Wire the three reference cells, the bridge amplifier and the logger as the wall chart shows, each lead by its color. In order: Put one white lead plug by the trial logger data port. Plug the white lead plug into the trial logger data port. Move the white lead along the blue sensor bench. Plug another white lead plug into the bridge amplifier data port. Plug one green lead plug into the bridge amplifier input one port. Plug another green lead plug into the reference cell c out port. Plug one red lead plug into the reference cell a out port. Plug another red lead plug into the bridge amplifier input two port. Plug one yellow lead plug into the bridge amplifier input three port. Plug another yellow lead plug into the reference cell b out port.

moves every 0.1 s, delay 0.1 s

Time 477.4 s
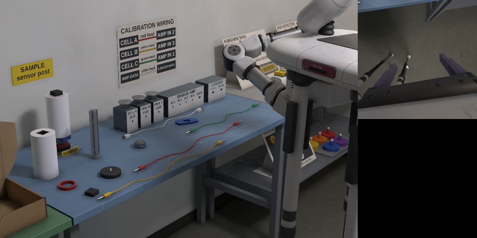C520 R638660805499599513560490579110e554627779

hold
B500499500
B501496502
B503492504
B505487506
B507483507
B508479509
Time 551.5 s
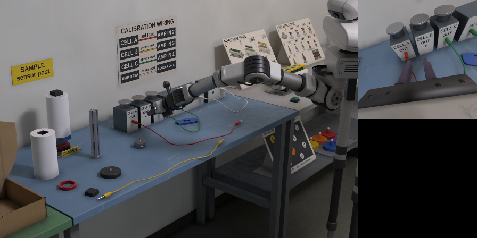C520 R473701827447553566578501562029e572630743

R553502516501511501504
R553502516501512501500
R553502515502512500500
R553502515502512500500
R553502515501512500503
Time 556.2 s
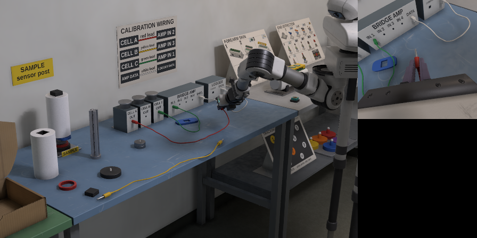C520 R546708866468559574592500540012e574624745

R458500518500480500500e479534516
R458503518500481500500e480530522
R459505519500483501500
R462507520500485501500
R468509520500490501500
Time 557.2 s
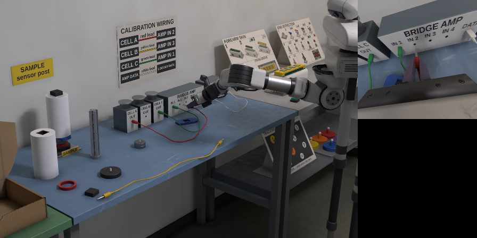C520 R512713884440559554567500574012e560643769

hold
hold
R495500504
R491500507
R493501507
R496500504
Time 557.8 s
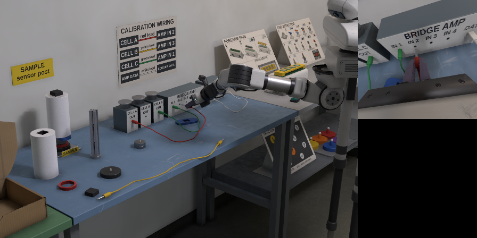C520 R510713886440559554567501574012e559644771

R497500503
R496500503
R496500503
R497500503
hold
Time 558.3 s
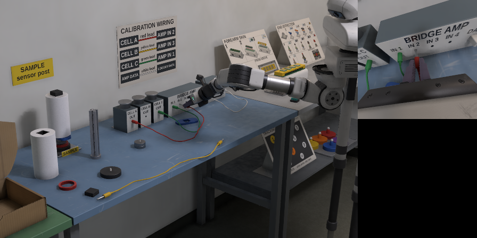C520 R508713888440559554567501574012e559645773

hold
hold
R494500505
R489500510
R486500513
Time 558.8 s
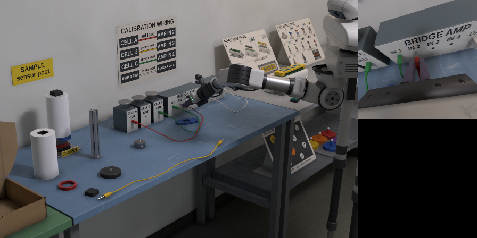C520 R506713889440559554567500574012e559645775

R486500513
R489500510
R494500506
hold
hold
R498500502
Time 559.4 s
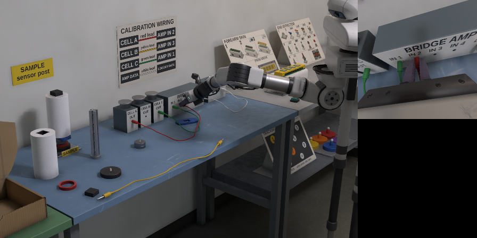C520 R503713892441560554567501574012e559645779

R500500500
hold
R501499500
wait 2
R500499500500500500512
hold
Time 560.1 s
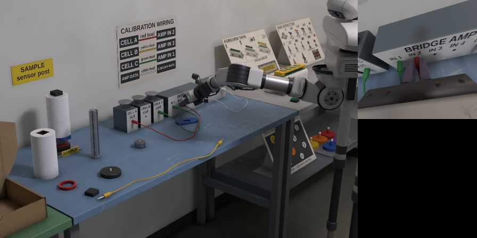C520 R503713892440559554567501574012e559645779

hold
R501500500
hold
hold
hold
R504492496
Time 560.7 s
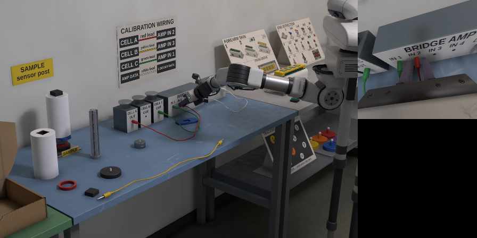C520 R503713892440559554567501574024e559645779

R510483491501501501500
R516476485503503503500
R521475479505505505503
R521481470507508507500
R520487462509509508505
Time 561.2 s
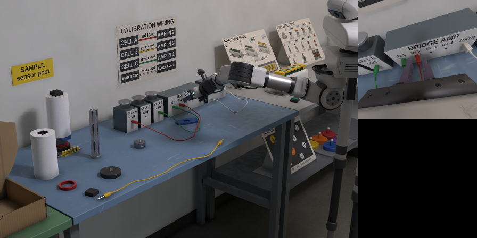C520 R510704886440554559570501571024e561641768

R518494456510510508500
R516499453510510507500
R514501452508510505500
R515501452505511503504
R516501452502512501500
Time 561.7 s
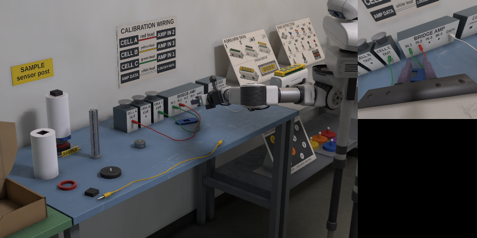C520 R519701865445537574580500560029e569654733

R516502451499512499500
R515502451496513498500
R515502451494513497503
R516502450493513497500
R516503450493513497500
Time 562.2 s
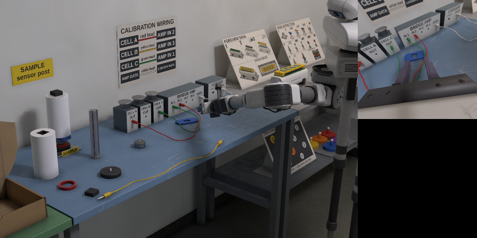C520 R528701837464539585592500539036e588643713

R516507450493513498500
R516511450493514498504
R515516451493514498500
R514520454492513498500e515503490
R512523461493511499500e511512489
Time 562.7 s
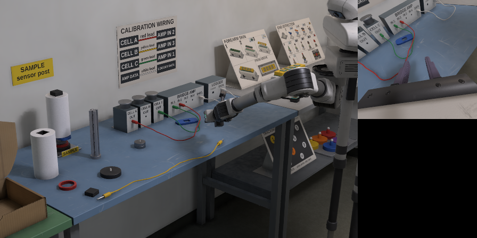C520 R537706810487551585599500515040e603631707

R509522468494510499500e507515490
R507517477496508500500
R504512485497505500503
R502506493
R500502498
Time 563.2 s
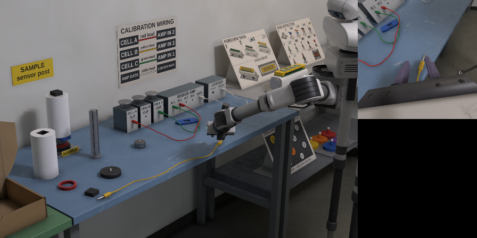C520 R542715795500559581600500500040e607637702

hold
hold
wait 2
R503509504500500500494
R505518507500500500491
R503520507
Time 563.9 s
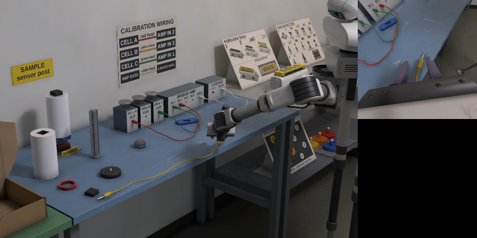C520 R543717795501559581600500499043e607637702

R501516504
R500509502
hold
hold
R500500500500500500466
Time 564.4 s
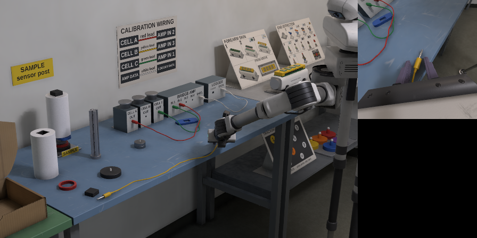C520 R544724797501559581600500499034e604642702

hold
hold
hold
hold
hold
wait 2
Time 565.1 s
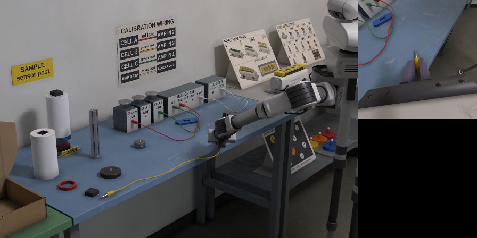C520 R544724797501559581600500499013e604642702

hold
hold
R499489504501498500500
R498477508502495500500
R498466514502492500500e509479502
R499462522504491500500e508477504
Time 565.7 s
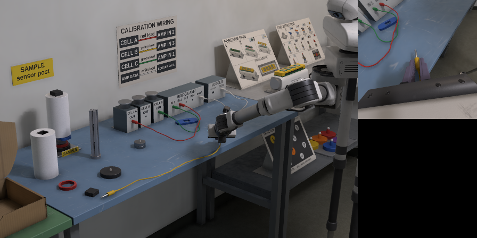C520 R543717800497558582600500504013e606640702

R502469535505490500500
R505480547505489501500
R507489553505488501500
R508494553504488501500
R508496554504489501500
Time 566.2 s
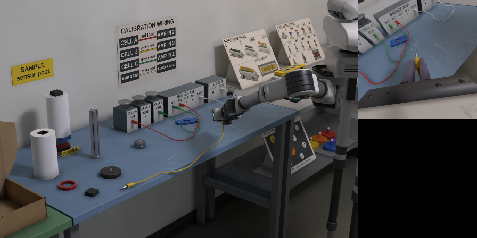C520 R545705822480551583597500524013e603632706

R508496554504489502500
R507497554504489502500
R504498554503489501500e457506540
R498499554501488500500
R491500553499487500500e459501558
